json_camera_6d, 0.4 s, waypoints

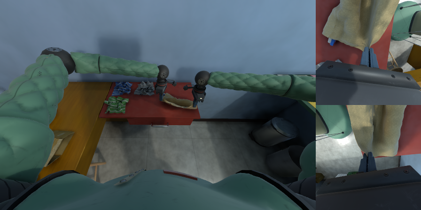R 259 1 747, 0 74 67, 1 -67 74, 2. L 26 -47 788, 0 74 67, -32 64 -70, 2. Base. Head 0 52. Camera 1434, 0 -61 -79
{"right": {"position": [0.259, 0.001, 0.747], "rotation": [-1.000, -0.007, 0.007, 0.010, -0.671, 0.742], "gripper": 0.002}, "left": {"position": [0.026, -0.047, 0.788], "rotation": [0.948, 0.211, -0.237, -0.318, 0.636, -0.703], "gripper": 0.002}, "base": [0.000, 0.000, 0.000], "head": [-0.001, 0.900]}

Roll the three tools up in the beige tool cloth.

{"right": {"position": [0.259, -0.041, 0.742], "rotation": [-1.000, -0.005, 0.009, 0.010, -0.672, 0.741], "gripper": 0.005}, "left": {"position": [0.026, -0.081, 0.776], "rotation": [0.949, 0.209, -0.235, -0.314, 0.637, -0.704], "gripper": 0.000}, "base": [0.000, 0.001, 0.000], "head": [0.001, 0.899]}
